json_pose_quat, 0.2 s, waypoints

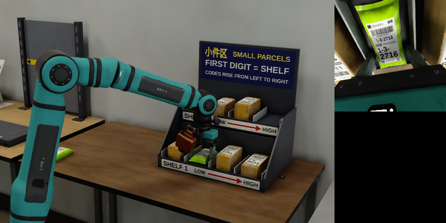R 660 -274 56, 0 1 -100, 16 -99 -1, 74. Camera -677 -1233 734, 73 62 -29, 65 -76 0
{"arm": {"position": [0.660, -0.274, 0.056], "rotation": [0.003, -0.997, -0.082, 0.000], "gripper": 0.074}}

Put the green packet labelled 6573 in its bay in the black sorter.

{"arm": {"position": [0.657, -0.273, 0.105], "rotation": [0.002, -0.996, -0.087, -0.002]}}
